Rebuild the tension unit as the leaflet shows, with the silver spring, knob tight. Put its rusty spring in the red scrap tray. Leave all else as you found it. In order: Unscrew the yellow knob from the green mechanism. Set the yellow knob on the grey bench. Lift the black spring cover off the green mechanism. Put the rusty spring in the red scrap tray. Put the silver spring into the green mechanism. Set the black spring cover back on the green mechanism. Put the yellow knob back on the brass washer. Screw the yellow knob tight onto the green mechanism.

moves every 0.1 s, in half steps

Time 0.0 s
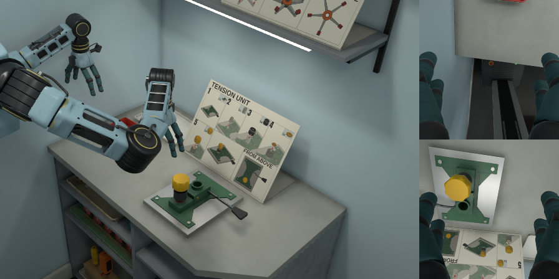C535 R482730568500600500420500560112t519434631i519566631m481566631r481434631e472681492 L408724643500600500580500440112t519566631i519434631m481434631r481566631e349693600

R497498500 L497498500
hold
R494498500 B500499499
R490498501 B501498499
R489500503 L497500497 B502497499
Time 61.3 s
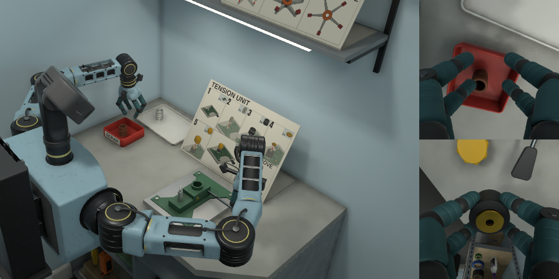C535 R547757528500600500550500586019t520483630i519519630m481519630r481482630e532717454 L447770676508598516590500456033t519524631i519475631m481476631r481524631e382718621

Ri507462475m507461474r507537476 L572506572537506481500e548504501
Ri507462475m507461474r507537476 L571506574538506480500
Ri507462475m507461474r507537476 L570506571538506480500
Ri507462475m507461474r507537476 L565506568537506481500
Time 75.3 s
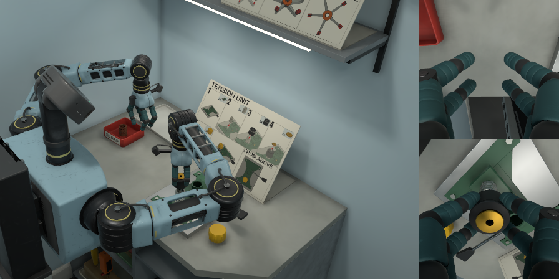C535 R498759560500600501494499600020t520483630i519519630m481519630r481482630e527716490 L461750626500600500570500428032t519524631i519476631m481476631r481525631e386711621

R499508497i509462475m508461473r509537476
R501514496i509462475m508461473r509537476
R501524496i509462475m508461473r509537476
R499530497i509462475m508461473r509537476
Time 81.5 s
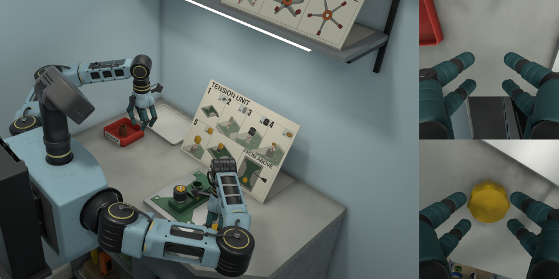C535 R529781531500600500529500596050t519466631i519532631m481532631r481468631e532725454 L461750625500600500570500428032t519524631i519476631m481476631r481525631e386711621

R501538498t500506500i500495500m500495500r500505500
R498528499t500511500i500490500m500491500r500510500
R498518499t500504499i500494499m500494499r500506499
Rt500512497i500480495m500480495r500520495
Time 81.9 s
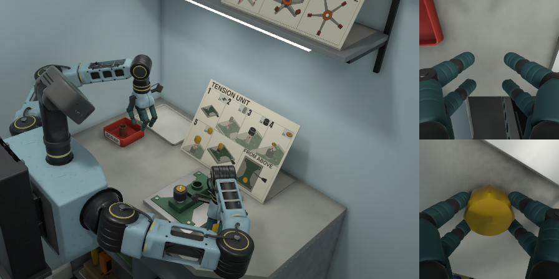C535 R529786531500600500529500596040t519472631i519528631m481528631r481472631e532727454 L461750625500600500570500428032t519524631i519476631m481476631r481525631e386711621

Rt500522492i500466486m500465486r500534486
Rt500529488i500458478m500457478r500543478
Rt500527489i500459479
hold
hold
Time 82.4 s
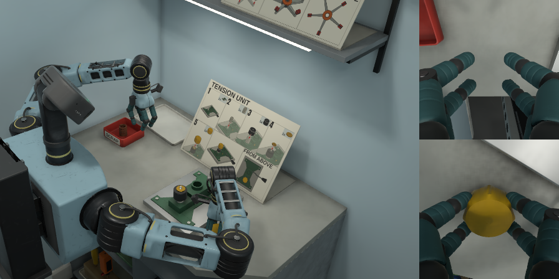C535 R529787531500600500529500596034t520475629i519526630m481525630r481474630e531727454 L461750625500600500570500428032t519524631i519476631m481476631r481525631e386711621

R498494499t499525490
R498484499
R497464501
R493444503500498500500
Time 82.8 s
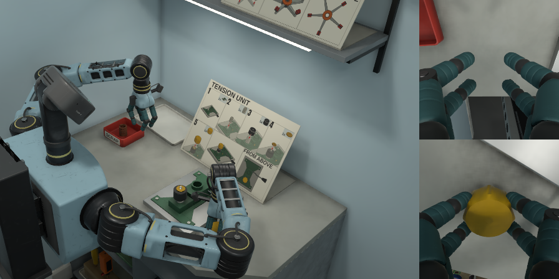C535 R529783531500600500529500596034t520475629i519525630m481525630r481474630e532726454 L461750625500600500570500428032t519524631i519476631m481476631r481525631e386711621

R485424512500492500500e505470518
R474410521500486500500
R461404537500478500500
R450406546500472500500
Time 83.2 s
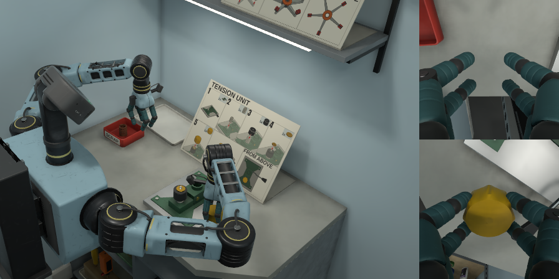C535 R524768535500600500520500598034t520475629i519525630m481525630r481474630e532721458 L461750625500600500570500428032t519524631i519476631m481476631r481525631e386711621

R438420557500468500500
R431438564500468500500
R421462575500466500500
R416480579499466502500
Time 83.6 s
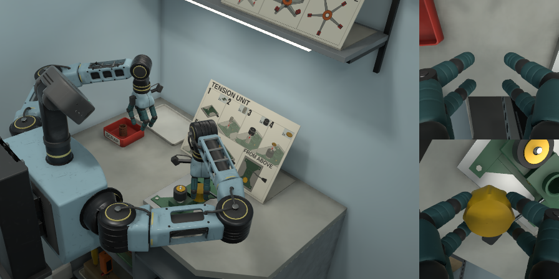C535 R514758546501600500502500600034t520475629i519525630m481525630r481474630e532717473 L461750625500600500570500428032t519524631i519476631m481476631r481525631e386711621

R417494577500470500500
R424500567502474501500
R442502550502480501500
R462502532502486501500
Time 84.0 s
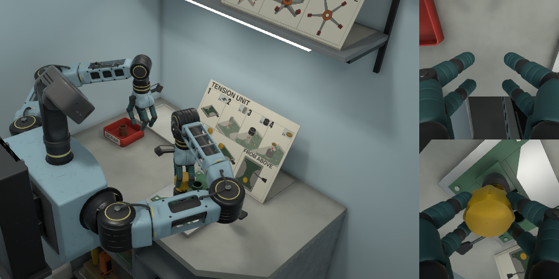C535 R500757558500600499485501599034t520475629i519525630m481525630r481474630e528716488 L461750626500600500570500428032t519524631i519476631m481476631r481525631e386711621

R480500515
R492500504
hold
hold
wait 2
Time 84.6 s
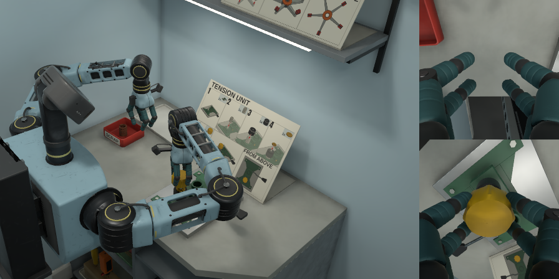C535 R498758561500600500482500598034t520475629i519525630m481525630r481474630e527716491 L461750626500600500570500428032t519524631i519476631m481476631r481525631e386711621

hold
R501498496
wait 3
R499500497
R501502498
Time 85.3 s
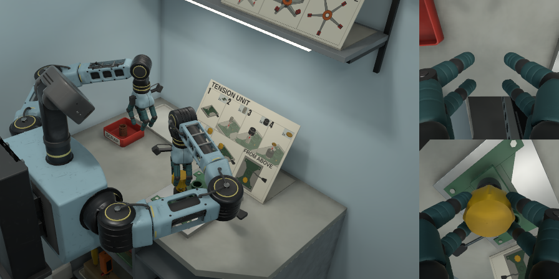C535 R498758560500600500482500598034t520475629i519525630m481525630r481474630e527716491 L461750626500600500570500428032t519524631i519476631m481476631r481525631e386711621

R501506498
R501508498
R499510497
R499510497
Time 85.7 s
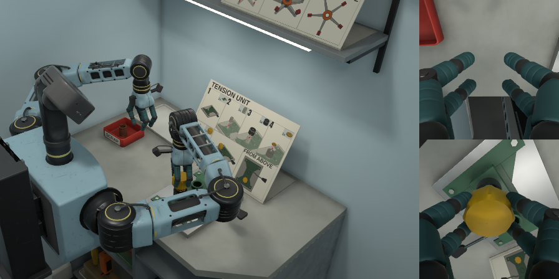C535 R498759560500600500482500598034t520475629i519525630m481525630r481474630e527716491 L461750626500600500570500428032t519524631i519476631m481476631r481525631e386711621

R499508497
R499504497500508500500
R499502497501548498500t499525491i501460479m501460478r501541478
R499502497500594500500i501460479m501459478r501541478e499494502
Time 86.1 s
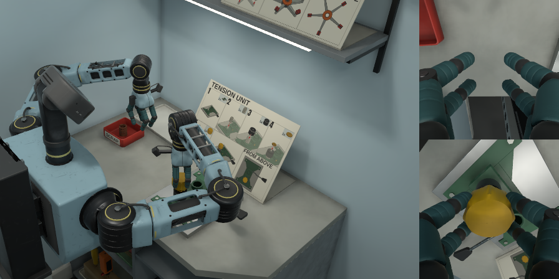C535 R498760561500600500498500600034t520475629i519525630m481525630r481474630e527717491 L461750626500600500570500428032t519524631i519476631m481476631r481525631e386711621

R501502496500626500500i501460479m501459478r501541478
R501502496500638500500i501460479m501459478r501541478
R498502496502642501500i501460479m501459478r501541478
R498502496502642501500i501460479m501459478r501541478
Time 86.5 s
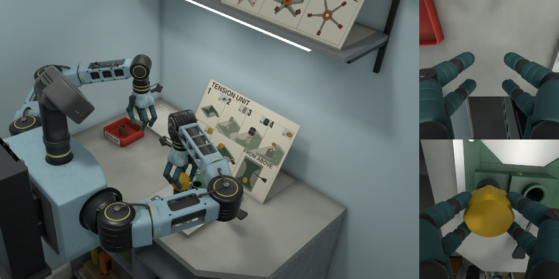C535 R498760561501600500573499569034t519475629i519525630m481525630r481474630e527716490 L461750626500600500570500428032t519524631i519476631m481476631r481525631e386711621

R498502496502644501500i501460479m501459478r501541478
R498502496502642501500i501459478m501459478r501541478
R498502496502642501500i501459478m501459478r501541478
R498502496502642501500i501459478m501459478r501541478
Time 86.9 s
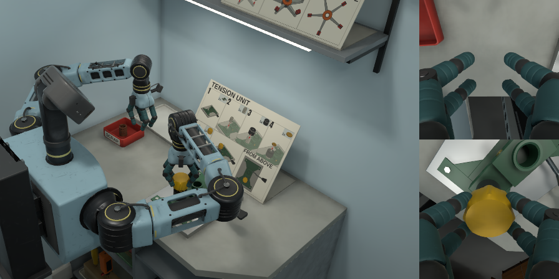C535 R498760561500600500599500489034t519475629i519525630m481525630r481474630e527716490 L461750626500600500570500428032t519524631i519476631m481476631r481525631e386711621

R498502496502644501500i502459478m501459478r501541478
R498502496500644500500i502459478m502459478r502541478
R498502496500642500500i502460478m502459478r502541478
R497502498500642500500i502460478m502459478r502541478e499492502
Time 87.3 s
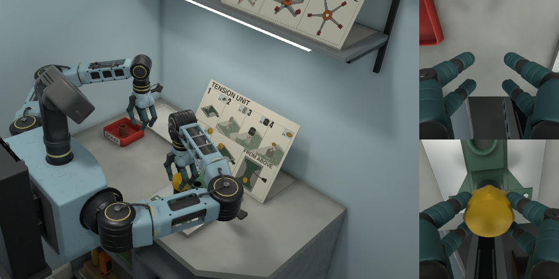C535 R498760561500600500555500417034t519475629i519525630m481525630r481474630e527716490 L461750626500600500570500428032t519524631i519476631m481476631r481525631e386711621

R497502498502642501500i502460478m502459478r502541478
R498502499503642499500i502460478m502459478r502541478
R498502499500642500500i502459478m502459478r502541478
R498502499500642500500i502460479m502459478r502541478
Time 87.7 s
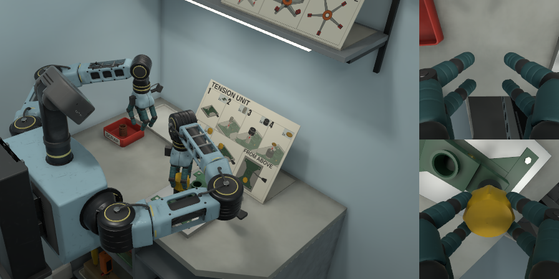C535 R498760561500600500472500404034t519475630i519525630m481525630r481474630e527714490 L461750625500600500570500428032t519524631i519476631m481476631r481525631e386711621

R498502499500644500500i502460479m502459478r502541478
R499502497500644500500i502460479m502459478r502541478
R499502497500642500500i502460479m502459478r502541478
R499502497500642500500i502460479m502459478r502541478
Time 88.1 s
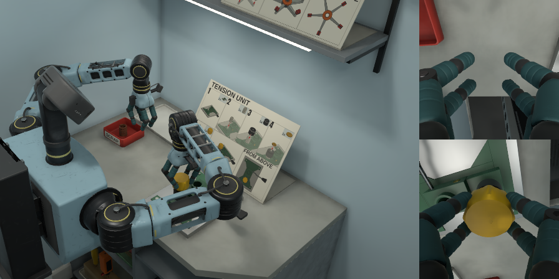C535 R498760561500600500409500460034t519475630i519525630m481525630r481474630e527714490 L461750626500600500570500428032t519524631i519476631m481476631r481525631e386711621

R499502497500642500500i502460479m502459478r502541478
R499502497500644500500i502460479m502459478r502541478
R499502497500644500500i502460479m502459478r502541478
R499502497500634500500i502460479m502459478r502541478
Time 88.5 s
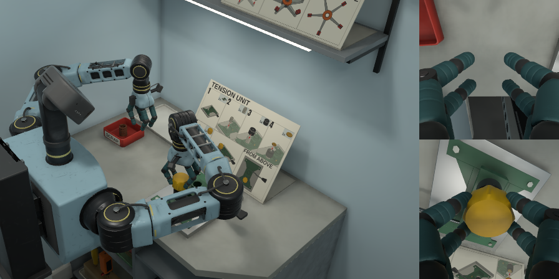C535 R498760561500600501410500544034t519475630i519525630m481525630r481474630e527713490 L461750626500600500570500428032t519524631i519476631m481476631r481525631e386711621

R499502497500594500500i502460479m502459478r502541478
Ri502460479m502459478r502541478
Ri502460479m502459478r502541478
Ri502460479m502459478r502541478
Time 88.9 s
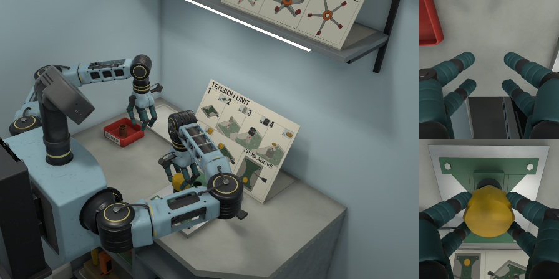C535 R498760561500600501428500569034t519475630i519525630m481525630r481474630e527713490 L461750626500600500570500428032t519524631i519476631m481476631r481525631e386711621

Ri502460479m502459478r502541478
Rt499519494i502468486m502468485r502533485
Rt500506499i501488497m501488497r501512497
Rt500499500i500501500m500501500r500499500
Rt500497500i500503500m500503500r500497500
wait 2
R499500497500492500500t500495500i500505500m500506500r500495500
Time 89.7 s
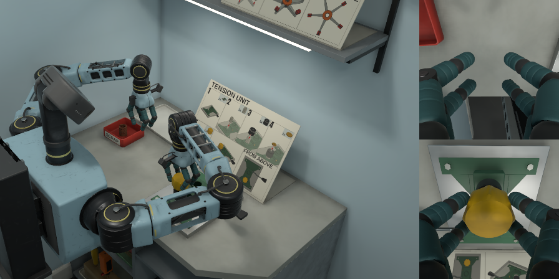C535 R498761561500600500428500569041t520471630i519529630m481529631r481471630e527713490 L461750626500600500570500428032t519524631i519476631m481476631r481525631e386711621

R499500497500452500500t499494500i500507500m500507500r500494500
R499500497500406500500t499495501
R499500497500372500500i500503500m500503500
R499498497500360500500i500501501r500499501
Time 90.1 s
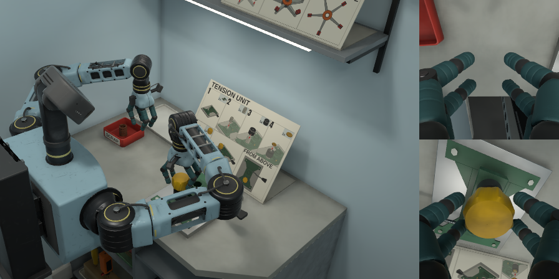C535 R498761561500600500405500530053t519466630i519535630m481535631r481465630e527714490 L461750626500600500570500428032t519524631i519476631m481476631r481525631e386711621

R499498497500356500500
R499498497500356500500
R499498497501354498500
R499500497501356498500
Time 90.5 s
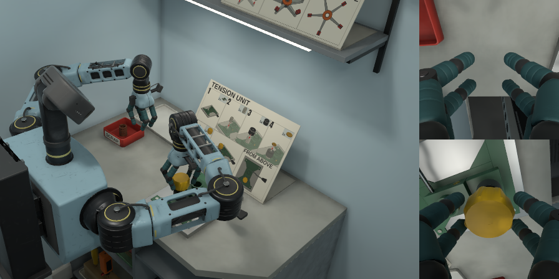C535 R498761561500600500416500445053t519465631i519535631m481535631r481465631e527715490 L461750626500600500570500428032t519524631i519476631m481476631r481525631e386711621

R499500497501356498500
R499500497500356500500e499494502
R499498497500356500500
R501498498500356500500
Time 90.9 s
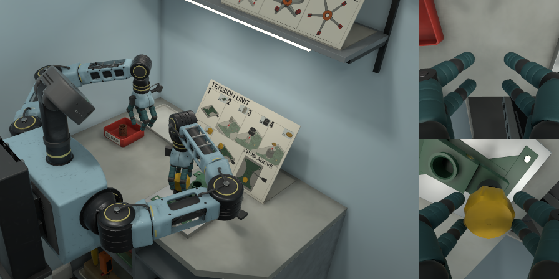C535 R498761560500600500490500401053t519465631i519535631m481535631r481465631e527714490 L461750626500600500570500428032t519524631i519476631m481476631r481525631e386711621

R499498497501356498500
R499498497501356498500
R499498497500354500500
R499500497500354500500
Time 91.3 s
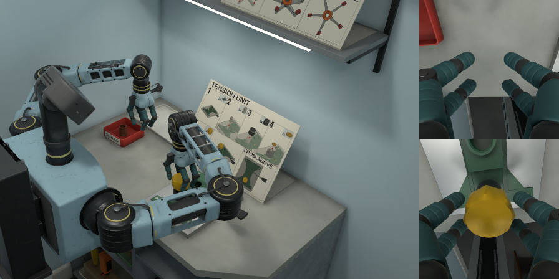C535 R498760560500600500571500429053t519465631i519535631m481535631r481465631e527715490 L461750626500600500570500428032t519524631i519476631m481476631r481525631e386711621

R499500497500356500500
R499500497500356500500
R499498497500356500500
R498498499500356500500
